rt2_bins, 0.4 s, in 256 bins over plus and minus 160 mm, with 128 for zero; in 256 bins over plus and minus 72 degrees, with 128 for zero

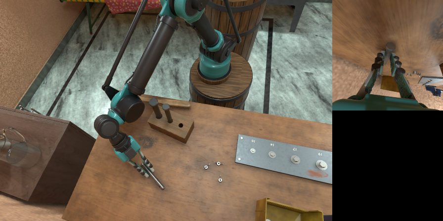R 876 -209 24, 32 50 -81, -85 53 -1, 16. Camera 966 17 803, -41 -25 -88, -26 95 -15

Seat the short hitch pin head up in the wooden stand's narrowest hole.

0 127 128 141 127 128 128 255
